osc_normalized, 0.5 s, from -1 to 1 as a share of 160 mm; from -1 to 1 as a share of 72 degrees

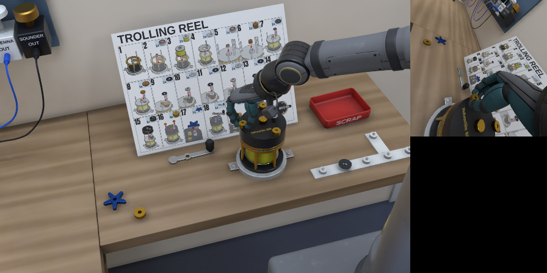R 488 136 962, 0 -2 -100, 73 68 -1, 10, tips 13 28 104, 20 51 105, 5 51 105. Base. Camera -220 350 1658, 70 -13 -70, -23 -97 -6

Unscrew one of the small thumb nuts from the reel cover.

[-0.002, -0.004, -0.002, -0.001, 0.003, 0.756, 1.00, -0.010, 0.003, 0.003, 0.000, 0.000, 0.000, 0.000, 0.000, 0.000, 0.000, 0.000, 0.000]
